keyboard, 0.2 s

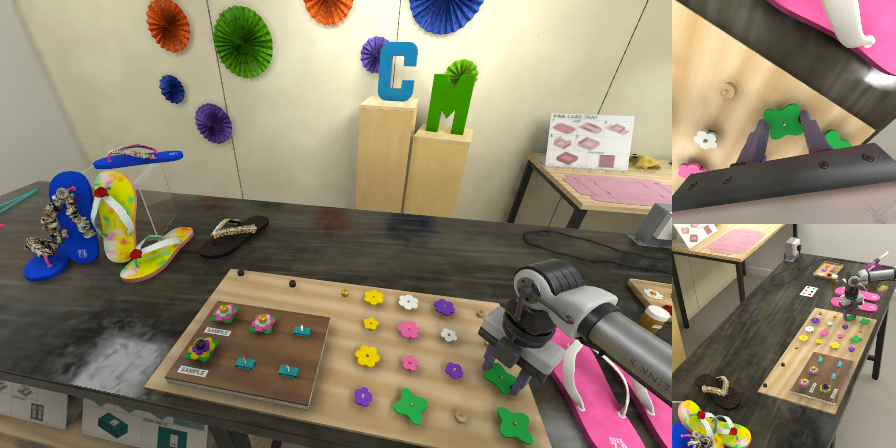R 304 526 321, 0 100 0, 56 0 -83, 44. Base. Camera 555, 0 53 85, 100 0 0

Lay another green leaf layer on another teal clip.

> a3 r28 w1 x8
